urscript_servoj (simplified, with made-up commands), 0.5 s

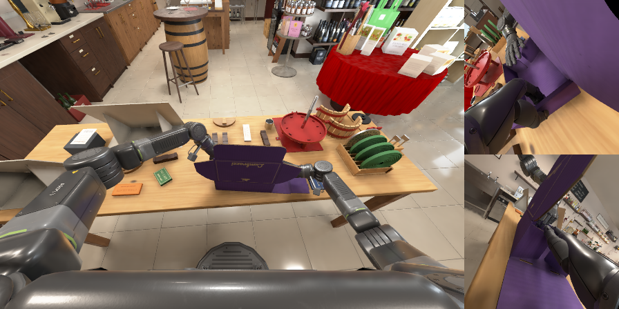R joints 20 33 -25 65 114 -70 -94, 434 -180 815, 7 57 -82, 23 79 57, 28, tips 49 105 75, 27 143 97, 4 153 102, -18 145 97, -40 121 87. L joints 64 26 -83 73 95 -61 -59, 470 64 857, 2 11 -99, 13 99 12, 4, tips 15 -36 124, 23 -55 124, 6 -54 122, -10 -43 56, -21 -42 51. Torso joints 378. Base. Head 0 52. Camera 64 0 1464, 62 0 -78, 0 -100 0
right: servoj([0.3488, 0.5686, -0.4283, 1.1362, 1.9936, -1.2165, -1.6399])
right: rq_move(181)
right: set_thumb([0.049, 0.105, 0.075])
right: set_index([0.027, 0.143, 0.097])
right: set_middle([0.004, 0.153, 0.102])
right: set_ring([-0.018, 0.145, 0.097])
right: set_little([-0.040, 0.121, 0.087])
left: servoj([1.1143, 0.4524, -1.4446, 1.2761, 1.6514, -1.0601, -1.0271])
left: rq_move(245)
left: set_thumb([0.015, -0.036, 0.124])
left: set_index([0.023, -0.055, 0.124])
left: set_middle([0.006, -0.054, 0.122])
left: set_ring([-0.010, -0.043, 0.056])
left: set_little([-0.021, -0.042, 0.051])
set_torso([0.378])
set_base([0.000, 0.000, 0.0000])
set_head([0.0002, 0.9001])

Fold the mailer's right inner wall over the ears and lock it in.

right: servoj([0.3548, 0.5651, -0.4398, 1.1204, 1.9829, -1.2194, -1.6283])
right: rq_move(178)
right: set_thumb([0.052, 0.104, 0.076])
right: set_ring([-0.017, 0.145, 0.097])
right: set_little([-0.041, 0.117, 0.090])
left: servoj([1.0786, 0.4281, -1.4489, 1.2152, 1.6450, -1.0427, -1.0717])
left: rq_move(255)
left: set_thumb([0.017, -0.055, 0.117])
left: set_index([0.022, -0.049, 0.121])
left: set_middle([0.006, -0.050, 0.121])
set_base([0.000, 0.000, -0.0006])
